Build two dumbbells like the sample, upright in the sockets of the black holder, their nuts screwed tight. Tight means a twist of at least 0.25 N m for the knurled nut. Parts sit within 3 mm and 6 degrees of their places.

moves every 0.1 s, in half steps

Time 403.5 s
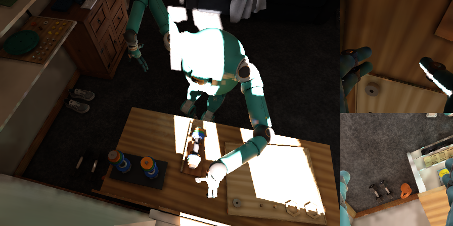C561 R435747482500600501582500442126t500425646i512574647m488574647e462663546 L538764285496599484497516599065t500541645i512459647m488459646e602718336

L586534455515434501500
L587532453515432501500
L585530453513436502500
L590530454509446501500
L588528454506460498500
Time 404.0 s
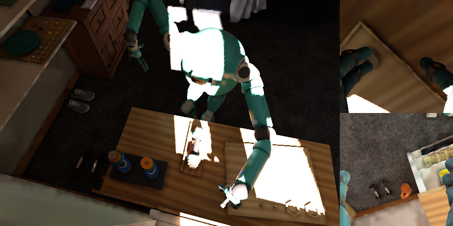C561 R435747482500600501582500442126t500425646i512574647m488574647e462663546 L564774272499600498436501577065t500541645i512459647m488459646e603719337

L570520463504478499500
L546514475502492499500
L525508487499498498500
hold
hold
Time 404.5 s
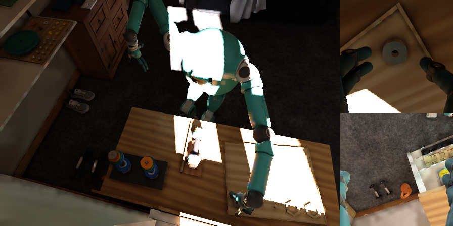C561 R435747482500600501582500442126t500425646i512574647m488574647e462663546 L576778266500600500428500569065t500541645i512459647m488459646e601718336

hold
L502508499t500496500i500504500m500504500
L506520498t500495500i500505500m500505500
L504532499i500505500m500505500
L502538499t500499500i500501500m500501500
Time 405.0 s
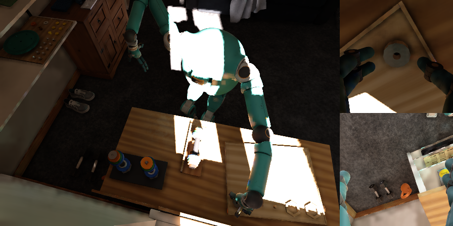C561 R435747482500600501582500442126t500425646i512574647m488574647e462663546 L577781265500600500428500569057t500537645i512463647m488463647e600719336

L500534500t500493499i500505499m500505499
L500526500t500498500i500503500m500503500
L500512500t500491499i500508499m500507499
Lt500502501i500500501m500500501
hold
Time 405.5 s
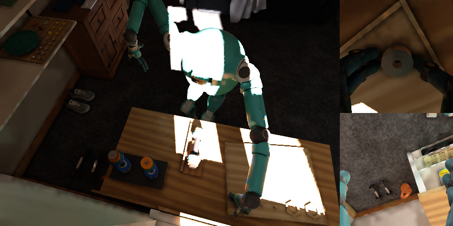C561 R435747482500600501582500442126t500425646i512574647m488574647e462663546 L577787265500600500428500569045t500531645i512468646m488468646e598722337

hold
Lt500495500i500505500m500505500
Lt500495500
Lt500495500i500506500m500506500
Lt500495500i500506500m500506500
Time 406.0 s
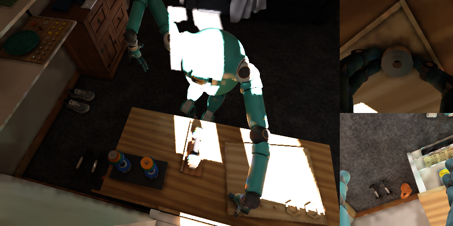C561 R435747482500600501582500442126t500425646i512574647m488574647e462663546 L577787265500600500428500570042t500530646i512471647m488471647e598722337

Lt500499500i500506500m500505500
Lt500501500i500506500m500506500
Li500506500m500501500
Lt500495499i500503499m500503499
Lt500485496i500507497m500508497
Lt500478493i500513495m500514495
Lt500484495i500510497m500511497
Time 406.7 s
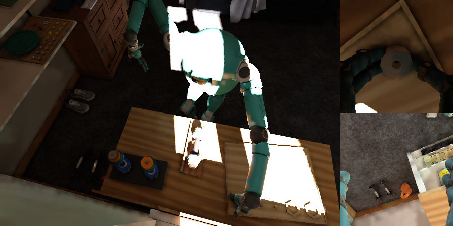C561 R435747482500600501582500442126t500425646i512574647m488574647e462663546 L577787265500600500428500570033t500527645i512478646m488476646e598722337

Li500511497m500512497
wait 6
L500490500
L500472500
L493446505500498500500e520474495
L482418510500492500500e526466495
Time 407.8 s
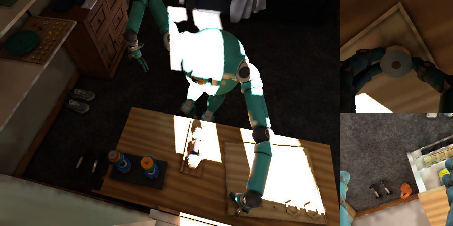C561 R435747481500600501582500442126t500425646i512574647m488574647e462663546 L575779266500600499427501569033t500527645i512478646m488476647e601719336

L471406519500484500500t500483495i500513496m500514496e524466496
L457408528500476500500t500480493i500514495m500516495
L451410530502472499500t500478493i500516495m500517495
L449412530502470499500
L449410530501470502500
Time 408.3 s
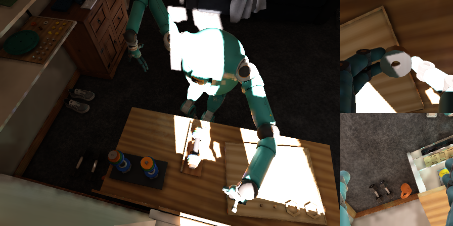C561 R435747482500600501582500442126t500425646i512574647m488574647e462663546 L565756273501600500414501552032t500526645i512478646m488476647e603711335

L452410532501470502500m500518494
L453408529502470499500e475456496
L452408527502470499500e476442498
L453408529500470500500e478430497
L453408529500470500500e475428502
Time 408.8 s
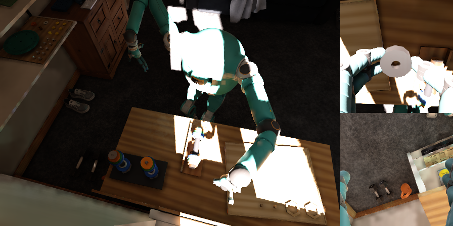C561 R435747482500600501582500442126t500425646i512574647m488574647e462663546 L551731281500600500403500525032t500526645i512478646m488476647e598697334

L450414532500470500500e470430504
L439424538500470500500e465434508
L429444544500472500500e463444511
L422472549500476500500e463458509
L429498546502482499500e467474507
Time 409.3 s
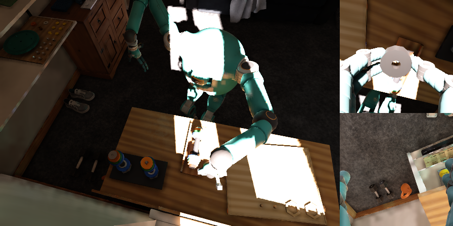C561 R435747482501600501582500442126t500425646i512574647m488574647e462663546 L532715293501600500400501497032t500526645i512478646m488476647e589681336

L444506534
L465502521501498502500
L486508509
hold
hold
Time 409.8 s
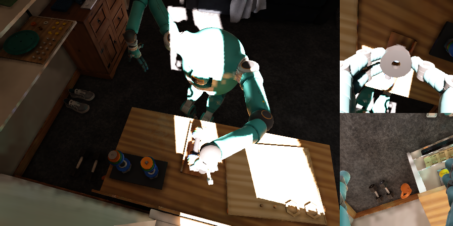C561 R435747482500600501582500442126t500425646i512574647m488574647e462662546 L526716297500600500400500495032t500526645i512478646m488476647e584680337

hold
B500499500
B502496500
B503491500
L496500501 B505486500
B507482500
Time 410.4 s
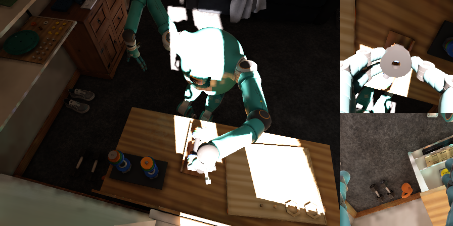C561 R432747482500600501582500442126t500425646i512574647m488574647e458662547 L523716298500600501400500495032t500526645i512478646m488476647e581680338

B508478500
B509474500
B511471500
B512469500
B512467500
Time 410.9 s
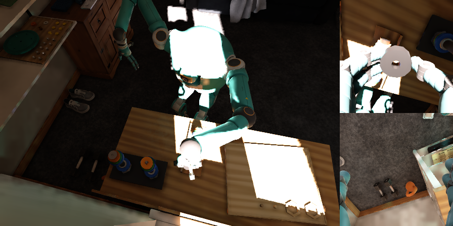C561 R417747487500600501582500442126t500425646i512574647m488574647e443662551 L507716302500600501400500495032t500526645i512478646m488476647e566680342

B513464500
B513463500
B513463500
L500498500 B514463500
B514464500
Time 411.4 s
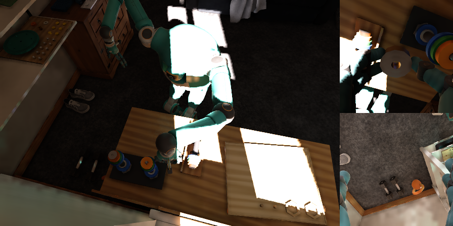C561 R396747492500600501582500442126t500425646i512574647m488574647e423662557 L487716308500600501400500495032t500526645i512478646m488476647e545680347

B513465500
B512467500
B511469500
B510472500
B509475500
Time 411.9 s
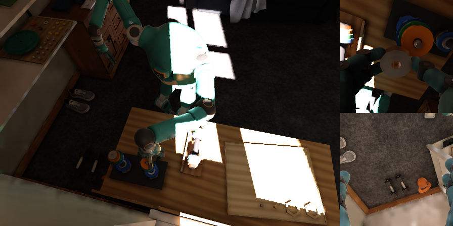C561 R378747497501600501582500442126t500425646i512574647m488574647e404662562 L468716313500600501400500495032t500526645i512478646m488476647e527680352

B508480500
B506484500
B504488500
B503492500
hold
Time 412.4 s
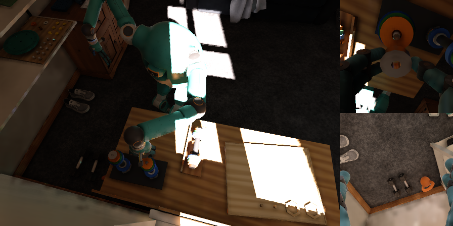C561 R369747500501600501582500442126t500425646i512574647m488574647e396662564 L460716315500600500400500495032t500526645i512478646m488476647e518680354

hold
hold
hold
hold
hold
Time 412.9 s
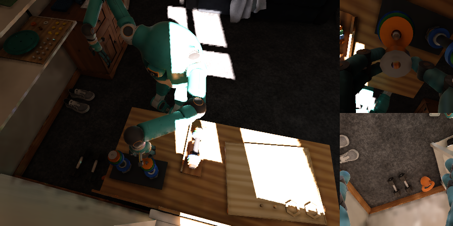C561 R369747499500600501582500442126t500425646i512574647m488574647e396662564 L460716315500600501400500495032t500526645i512478646m488476647e518680354

hold
hold
Re507514502 L502504482e489510498
L503508467502500499500
L504514469
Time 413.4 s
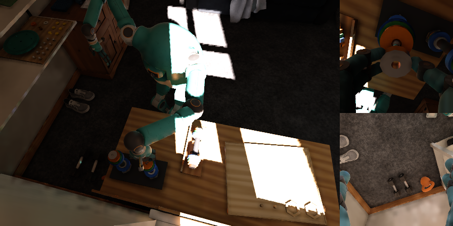C561 R369747499500600501582500442126t500425646i512574647m488574647e397664564 L460717311500600502400500495032t500526645i512478646m488476647e516682354

L503510478500500500500
L502520489
L501518496
hold
L500502500
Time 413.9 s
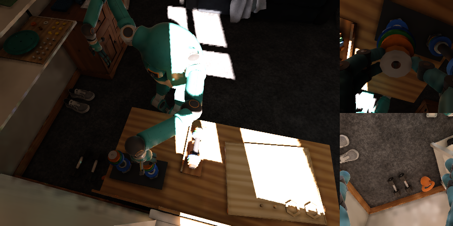C561 R369747499500600501582500442126t500425646i512574647m488574647e397664564 L461721308500600502400500495032t500526645i512478646m488476647e514684354

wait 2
L500500500
hold
L500502500
L500504500
L500504500
L500504500
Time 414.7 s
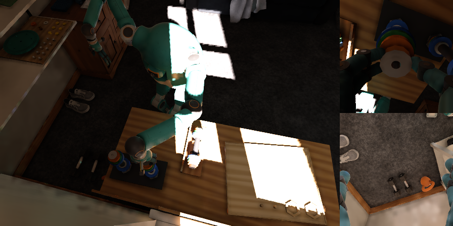C561 R369747499500600501582500442126t500425646i512574647m488574647e397664564 L461722308501600502400501495032t500526645i512478646m488476647e514684354

L500504500
L500504500
L500504500
L500504500
L500504500
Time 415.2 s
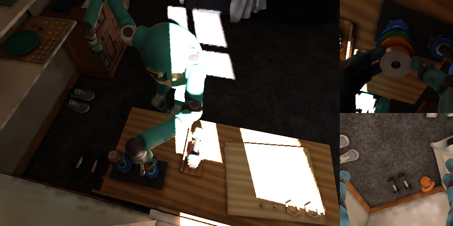C561 R369747499500600501582500442126t500425646i512574647m488574647e397664564 L461724308501600502400501495032t500526645i512478646m488476647e515685354

L500502500
L500504500
L500506500
L500500500
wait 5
L500500500500516500500t500487496i500510497m500511497
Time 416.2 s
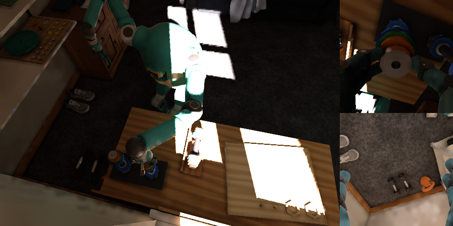C561 R369747499500600501582500442126t500425646i512574647m488574647e397664564 L461724308500600502400500496032t500526645i512478646m488476647e515685354

L500500500500536500500t500498500i500502500m500502500
L498500501501566502500t500501500i500499500m500499500
L498502501503594501500t500499500i500501500m500500499
L500502500503606501500i500501500m500501500
L501500502501608502500
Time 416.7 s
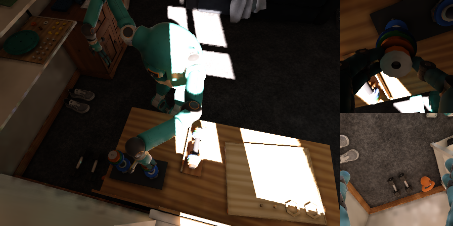C561 R369747499500600501582500442126t500425646i512574647m488574647e397664564 L460724308501600502425499566036t500528646i512476647m488474647e514686354

L501500502501608502500e507494502
L502502499501608502500i500502499
L502500499501608502500t500497499m500502499
L502500499501608502500i500502499
L502502499503608501500
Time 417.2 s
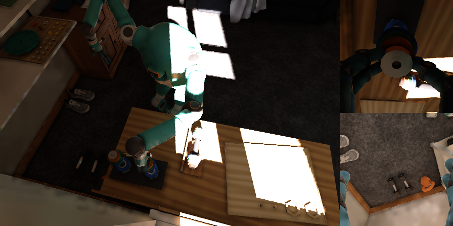C561 R369747499500600501582500442126t500425646i512574647m488574647e397664564 L460724309501600501518499598036t500529646i512477646m488475647e515686354

L502500499503608501500t500496499m500502500
L502500499501608502500i500502500e504496501
L502500499501608502500m500503499
L502500499501606502500t500492498i500506499m500506499
L499502498501608502500t500488497i500509498m500509498
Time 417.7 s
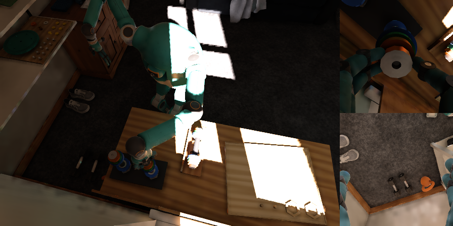C561 R369747500500600501582500442126t500425646i512574647m488574647e397664564 L461724309501600501589499546035t500528645i512477647m488475647e515686354

L499500498501610502500t500489497i500507498m500508498
L499500498503608501500t500491498m500507498e499496503
L499500498503608501500t500493499i500505499m500505499
L499500498501608502500t500494499i500504499m500504499
L500500500501608504500t500495499i500503499m500503499
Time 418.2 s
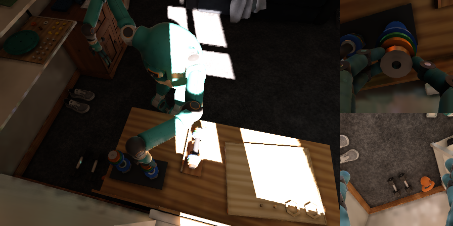C561 R369747499500600501582500442126t500425646i512574647m488574647e397664564 L461724309501600501580500440034t500528646i512477647m488475647e515686354

L500500500501608504500t500496499i500502499m500503499
L499500498501608502500t500497499m500502499e501496502
L497500499501610502500
L496500501501610502500t500496499i500505499m500505499
L498502501501608502500t500493498i500507498m500507498
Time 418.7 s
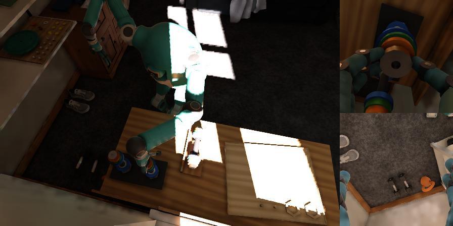C561 R369747499500600501582500442126t500425646i512574647m488574647e396663564 L461724309500600501491501400035t500528645i512477647m488475646e516686354

L498500501503608501500t500490498i500508498m500509498
L498500501503602501500t500491498m500508498
L496500501501564502500e503492501
Lt500493498i500507498m500507498
L499500503500504500500i500506499m500506499
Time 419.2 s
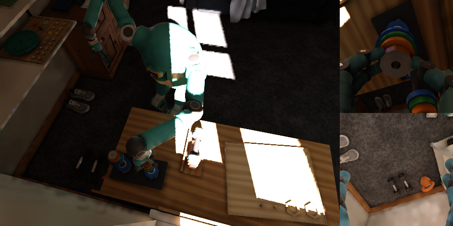C561 R369747499500600501582500442126t500425646i512574647m488574647e397664564 L461724309500600501437501422034t500527645i512477646m488475646e516686354

Lt500494499
Lt500495499i500504499m500504499
L498500501500496500500t500498500i500501500m500501500
L498500501500492500500t500501500i500499500m500499500
L498500501500482500500t500502500i500498500m500498500
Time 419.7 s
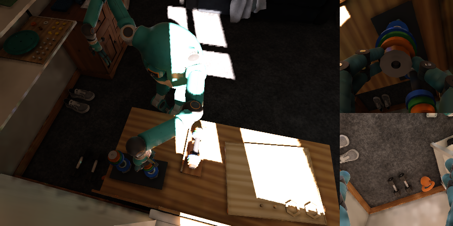C561 R369747499500600501582500442126t500425646i512574647m488574647e397664564 L461724309500600501440501420037t500529646i512476647m488474647e516685354

L500500500500466500500t500503500i500497500m500497500
L500500500500436500500t500504500i500497500m500496500
L500500500499410498500t500502500i500497500
L500500500499398498500
L500500500499396498500i500497500
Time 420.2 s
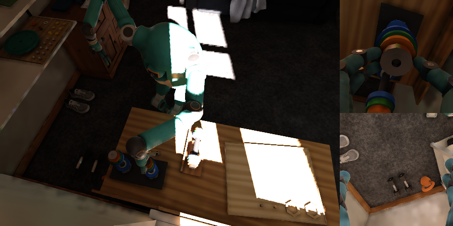C561 R369747499500600501582500442126t500425646i512574647m488574647e397664564 L461724309500600501508501400044t500532646i512471647m488470647e516686353

L500500500499394498500
L500500500499396498500e503496501
L500500500499396498500
L502500499499396498500
L500500500499394498500
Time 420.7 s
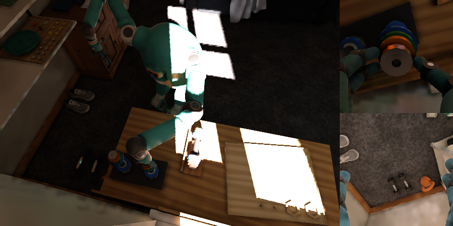C561 R369747499500600501582500442126t500425646i512574647m488574647e397664564 L461724309500600501588500452045t500532646i512469647m488470647e516686353

L500502500499394498500e503498501
L500500500499396498500
L500498500497396499500
L500500500497396499500
L500502500499396498500e501496502
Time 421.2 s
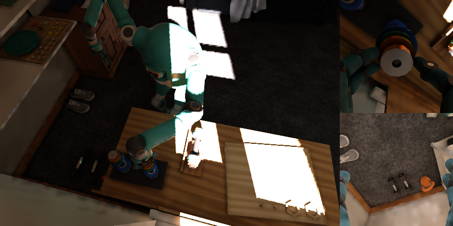C561 R369747499500600501582500442126t500425646i512574647m488574647e397664564 L461724309500600501592499538045t500532646i512469647m488470647e516686353

L500500500499396498500
L500498500499396498500
L500502500499396498500
L500500500497394499500
L500500500497396499500e503496501
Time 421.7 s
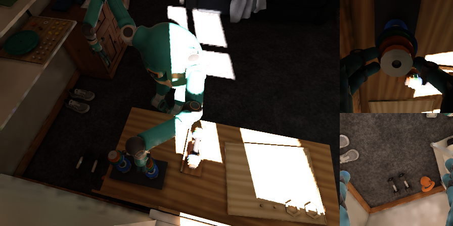C561 R369747499500600501582500442126t500425646i512574647m488574647e397664564 L461724309501600501519499598045t500532646i512469647m488470647e515686354

L500500500499396498500
L500500500500396500500
L500504500499396498500
L500498500497396499500
L500500500497396499500e502492499
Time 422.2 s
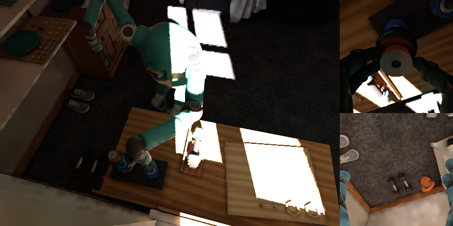C561 R369747499500600501582500442126t500425646i512574647m488574647e396663564 L461724309501600501422500563045t500532646i512469647m488470647e515686354

L500500500499394498500
L500498500499396498500
L500500500499396498500
L500500500499404498500
L500500500500440500500
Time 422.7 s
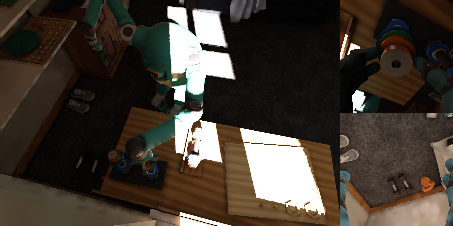C561 R369747499500600501582500442126t500425646i512574647m488574647e396663564 L461724309501600502403501476045t500532646i512469647m488470647e515686354

L500500500500478500500
hold
hold
L498500501500504500500t500496500i500505500m500505500
L499500503500508500500t500495500i500506500
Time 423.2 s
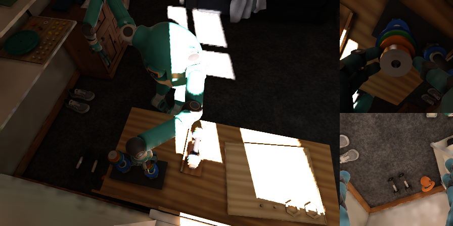C561 R369747499500600501582500442126t500425646i512574647m488574647e396663564 L461724309501600502404501473041t500530646i512472647m488472647e515686354

L501500502500518500500t500495500
L502500499500532500500t500495499i500505499m500504499
L500500500501562502500t500489497i500508498m500508498
L500500500501590502500t500488496i500508497m500508497e504496501
L501500502501602502500i500508498m500509498
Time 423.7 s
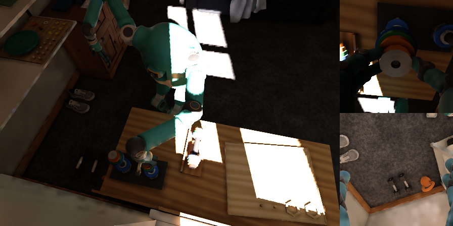C561 R369747499501600501582500442126t500425646i512574647m488574647e397664564 L461724309501600502404500528034t500527645i512476646m488475646e515686354

L501498502501604504500t500490497i500507498m500508498
L502498499501604504500
L502500499501606502500
L500500500501606502500t500489497e501494502
L500498500501604504500
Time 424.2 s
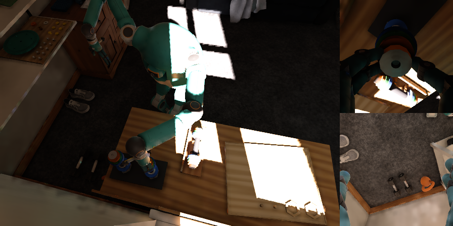C561 R369747499500600500582500442126t500425646i512574647m488574647e397664564 L461724309500600501471499596034t500527645i512476646m488475646e516686354

L500498500503604503500
L500500500503604501500
L500500500501604502500t500488497
L500498500501604504500
L500498500503606503500
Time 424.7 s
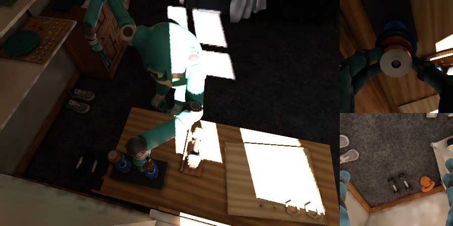C561 R369747499500600501582500442126t500425646i512574647m488574647e397664564 L461724309500600502555498583034t500527645i512476646m488475646e516687353

L500500500503604501500e496494501
L500500500501606502500
L500498500501606502500t500490497i500506499m500507499
L500500500501604502500
L498500501503604503500
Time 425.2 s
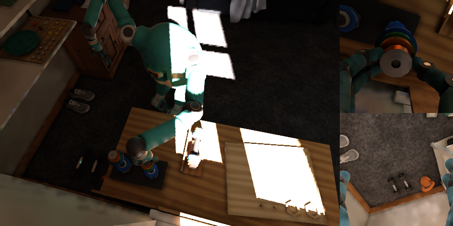C561 R369747499500600501582500442126t500425646i512574647m488574647e397664564 L461724309500600502600500500034t500527645i512476646m488475646e516687353

L500500500503606501500t500491498i500505499m500506499e499496503
L498500501501606502500t500492498
L498500501501606502500t500493498i500504499m500505499
L498500501501604502500t500493498i500503499m500504499
L498500501501604502500t500494498
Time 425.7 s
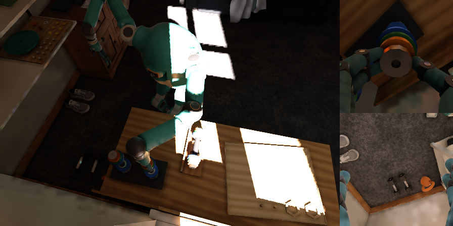C561 R369747499500600501582500442126t500425646i512574647m488574647e397664564 L461724309501600502546501411035t500527645i512475647m488475646e515687353

L498500501501604502500
L500500500503604501500t500492498i500504499e498494501
L500500500503606501500t500490498i500505499m500506499
L501500502501606504500t500489497i500507498m500508498
L499500503501596504500
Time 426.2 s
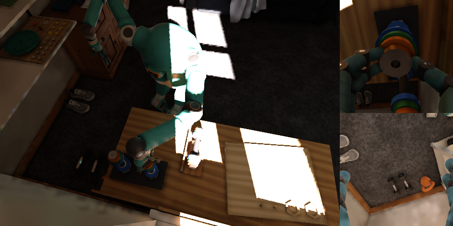C561 R369747499500600501582500442126t500425646i512574647m488574647e397664564 L461724309500600502451502413034t500527645i512476647m488475647e515686353

L501500502501560502500t500491497i500506498m500507498
L501500502500522500500t500492498i500505499m500506499
hold
Lt500491498
Lt500493498i500504499m500505499
L498500501500496500500t500498500i500501500m500502500
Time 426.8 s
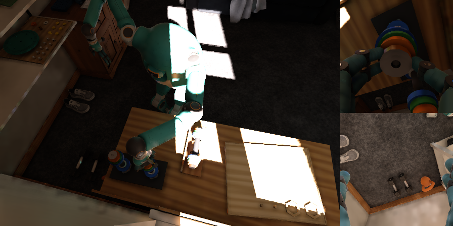C561 R369747499500600501582500442126t500425646i512574647m488574647e397664564 L461724309500600502437502423034t500527645i512476647m488475647e516687353

L498500501500492500500t500501500i500499500m500499500
L500500500500482500500t500502500i500498500m500498500
L500500500499468498500t500503500i500496500m500497500
L500500500499438498500t500503500i500496500m500496500e501494502
L500500500499410498500
